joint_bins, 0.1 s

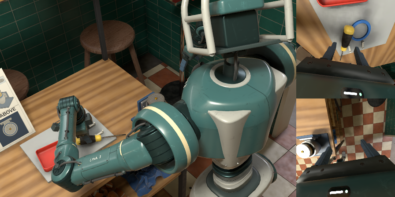R joints 31 56 -30 117 -123 94 35, 447 -298 194, 28 3 -96, 8 -100 0, 90. L joints 47 37 -56 82 65 -78 -86, 518 199 75, 8 -24 -97, 87 -46 19, 56. Torso joints 483. Base. Camera -403 612 1172, 57 -45 -69, -66 -75 -5

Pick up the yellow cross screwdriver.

128 128 128 128 128 128 128 209 127 127 128 127 128 129 127 107 128 128 128 128
